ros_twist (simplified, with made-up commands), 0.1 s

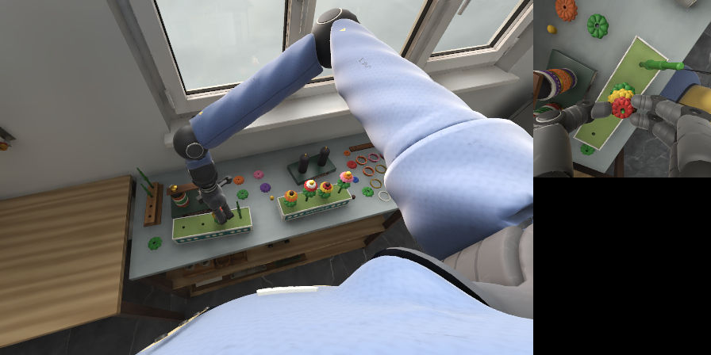R 539 60 885, 0 1 -100, -91 -42 -1, 26, tips 0 -26 159, 15 22 160, -15 23 160. Base. Head -15 55. Camera 127 -22 1654, 55 -15 -82, -26 -97 0

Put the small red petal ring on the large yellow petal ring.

twist: {linear: {x: 0.000, y: 0.000, z: 0.000}, angular: {x: 0.00, y: 0.00, z: 0.00}}
gripper: {position: 0.024}
thumb: {thumb_x: 0.000, thumb_y: -0.010, thumb_z: 0.010}
index: {index_x: 0.000, index_y: 0.000, index_z: 0.000}
middle: {middle_x: 0.000, middle_y: 0.010, middle_z: 0.000}
cmd_vel: {linear: {x: 0.000, y: 0.000}, angular: {z: 0.00}}
head: {pan: 0.00, tilt: 0.00}
